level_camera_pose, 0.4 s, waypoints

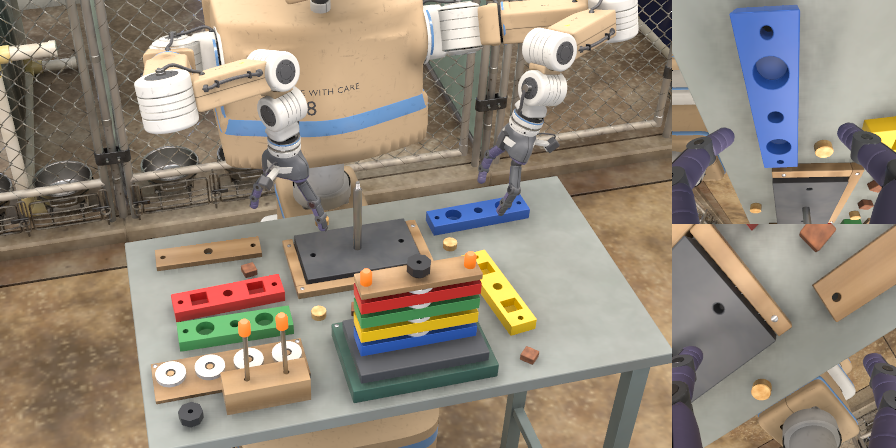R -102 1229 1512, 0 100 0, -89 0 46, 126, tips 0 -74 146, 0 74 147. L 292 1236 1581, -32 94 -8, 26 0 -97, 84, tips 0 52 146, 0 -49 147. Base. Camera 2168, -1 64 77, 100 1 0
R474807628500600500411500546126t500500500i500500500 L573809645468594492526500403084t500500500i500500500 B500500500

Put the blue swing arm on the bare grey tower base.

L568816646444581485526500403078t500496500i500503500
